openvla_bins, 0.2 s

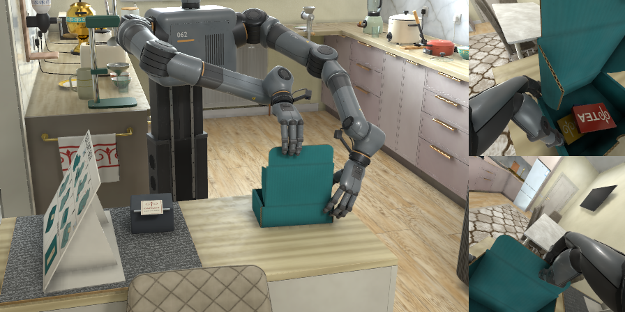R 166 -17 1698, 3 100 9, 14 8 -99, 3, tips 17 33 124, 24 53 125, 6 52 125, -13 53 121. L 279 128 1823, -54 66 52, 2 -61 79, 84, tips 18 4 123, 28 -96 125, 6 -97 125, -17 -97 121. Base. Camera 1686, 0 -94 -34

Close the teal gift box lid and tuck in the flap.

127 127 131 108 129 125 0 131 149 118 127 118 122 128 123 125 128 126 127 128 128 128 128 128 128 218 127 128 128 128 128 128 128 128 128 128 128 128 128 128 128
